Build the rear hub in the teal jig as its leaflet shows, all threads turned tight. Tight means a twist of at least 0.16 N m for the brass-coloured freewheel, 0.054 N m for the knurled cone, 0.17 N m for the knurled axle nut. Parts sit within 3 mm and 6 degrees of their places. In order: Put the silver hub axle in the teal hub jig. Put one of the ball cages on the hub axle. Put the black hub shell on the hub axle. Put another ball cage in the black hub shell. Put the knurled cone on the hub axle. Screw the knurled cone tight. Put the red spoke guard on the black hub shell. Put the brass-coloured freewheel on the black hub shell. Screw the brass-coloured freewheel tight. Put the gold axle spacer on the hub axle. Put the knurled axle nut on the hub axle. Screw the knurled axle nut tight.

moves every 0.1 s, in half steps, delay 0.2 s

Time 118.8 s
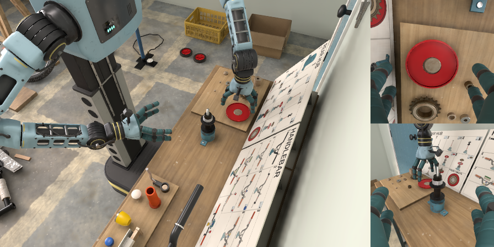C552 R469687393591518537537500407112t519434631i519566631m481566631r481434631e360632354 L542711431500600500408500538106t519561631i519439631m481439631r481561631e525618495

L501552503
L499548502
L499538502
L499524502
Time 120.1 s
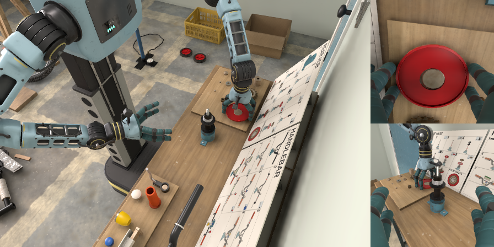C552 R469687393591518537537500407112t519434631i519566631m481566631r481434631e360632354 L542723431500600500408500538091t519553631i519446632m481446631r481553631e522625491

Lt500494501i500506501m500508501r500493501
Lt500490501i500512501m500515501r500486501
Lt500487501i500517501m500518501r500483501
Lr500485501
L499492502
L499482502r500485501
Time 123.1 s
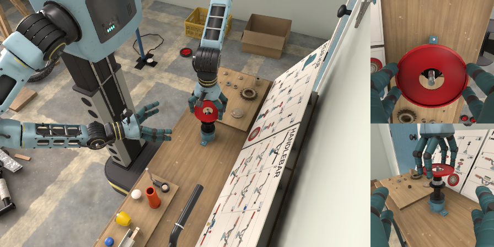C552 R469687393591518537537500407112t519434631i519566631m481566631r481434631e360632354 L510689406500600499408500538087t519551631i519448631m481448631r481550631e521607477

L498520503
hold
hold
hold
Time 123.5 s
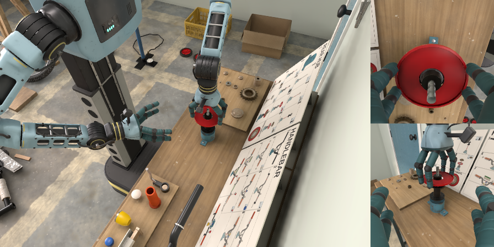C552 R469687393591517537537500407112t519434631i519566631m481566631r481434631e360632354 L510696405500600499408500538087t519551631i519448631m481448631r481550631e520610476

hold
L501502503
L501508503
L501512503
L499514502
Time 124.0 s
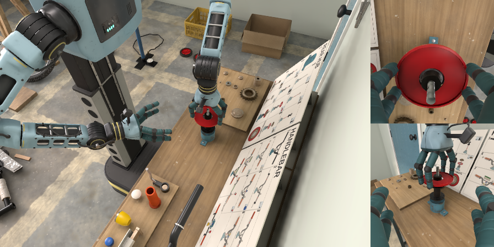C552 R469687393591517537537500407112t519434631i519566631m481566631r481434631e360632354 L510696406500600499408500538087t519551631i519448631m481448631r481550631e520610476

L499512502
L498512503
L498512503
L499514502
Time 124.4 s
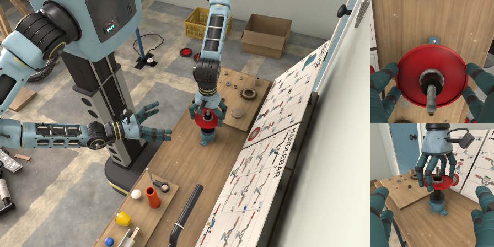C552 R469687393591518537537500407112t519434631i519566631m481566631r481434631e360632354 L510698405500600499408500538087t519551631i519448631m481448631r481550631e520612475

L499514502
L499498502
hold
L501498503
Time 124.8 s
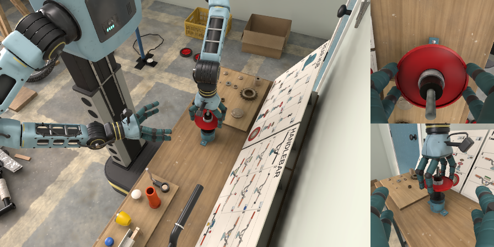C552 R469687394591517537537500407112t519434631i519566631m481566631r481434631e360632354 L510700405500600499408500538087t519551631i519448631m481448631r481550631e519613475

hold
hold
hold
Lt499489501i501516501m501517501r501486500
Lt499491501i501514502m501515502r501488501
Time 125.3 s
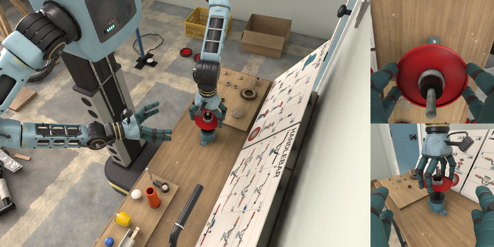C552 R469687393591517537537500407112t519434631i519566631m481566631r481434631e360632354 L510700405500600499408500538087t519551631i519448631m481448631r481550631e519613475

Lt499498502i501506503m501507503r501496502
Lt500506502i500495502m500496502r500504502
Lt500509501i500489500m500489500r500509501
Lt500512499m500491499r500513499
Li500491498m500490498r500511498
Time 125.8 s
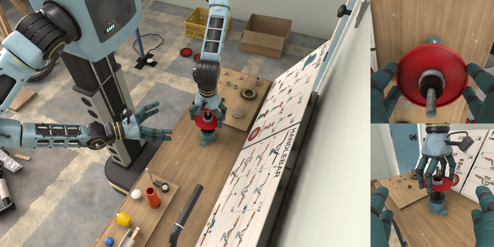C552 R469687393591517537537500407112t519434631i519566631m481566631r481434631e360632354 L510699405500600499408500538091t518554632i519447633m481447632r481552632e520613475

Lt500505499m500494499
hold
Rt500501500i500499500m500499500r500501500 Li500500499m500500499r500500499
R504508505500502500500t500512500i500488500m500488500r500512500 L499486502t500488500i500511500m500512500r500488500
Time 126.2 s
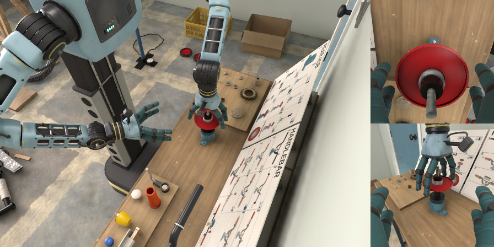C552 R469687393591517537537500407112t519434631i519566631m481566631r481434631e360632354 L510700405500600499408500538112t518565631i519436632m481436631r481564631e520613475

R514524511499508502500 L499464502i500512500
R528548519499514502500t500511500i500489500m500489500r500511500 L501434503500498500500t500489500i500512500m500512500r500488500
R541570529499520502500t500511499i500490499m500490499r500510499 L500408504t500489500i500511500m500511500r500489500
R551588535498524503500t500511500i500489500m500489500r500511500 L520410526502478501500t500489500i500511500m500511500r500489500
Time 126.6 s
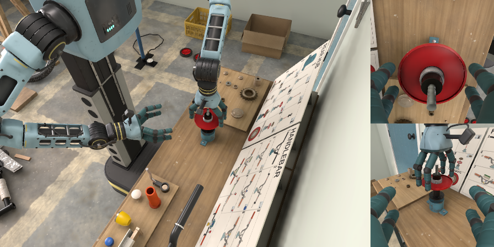C552 R471689394592518535535500406095t519445631i519556632m481556632r481444632e360634356 L510696405500600499408500538094t519555631i519445632m481445631r481555631e520612476

R558596540498528503500t500503500i500495500m500495500r500505500 L549434558502448501500t500489500i500511500m500511500r500489500
R561590539499528506500t500514500i500477499m500477499r500523499 L576472583502418501500t500490500i500511500m500511500r500490500
R561576534499524506500t500505500i500493500m500493500r500507500 L587502596502398501500t500498500i500504500m500504500r500495500
R558558528499518506500t500518498i500476497m500476497r500524497 L587524596502388501500t500494499i500510499m500510499r500489499
